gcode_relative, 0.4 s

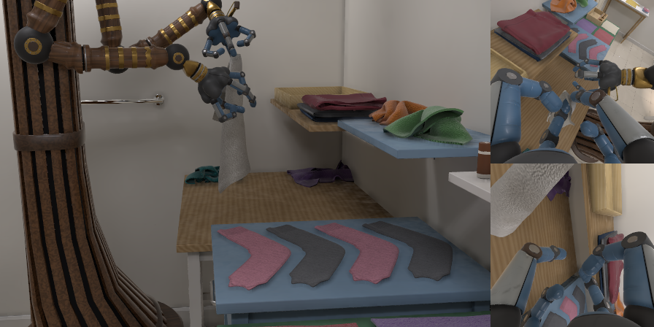R 514 -167 1097, 81 8 -58, 36 -85 38, 42, tips 0 -29 177, 34 0 132, 0 32 179, -34 0 133. L 515 -9 1265, 12 -74 -66, -36 -65 67, 1, tips 0 9 178, 34 0 132, -1 -12 180, -34 0 132. Camera 46 -1943 1282, 25 95 -20, 97 -26 -1

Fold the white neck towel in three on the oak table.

T1 G91 G1 X0.0 Y0.0 Z0.0 A0.0 B0.0 C0.0 S42.3
T2 G91 G1 X0.0 Y0.0 Z0.0 A0.0 B0.0 C0.0 S0.0
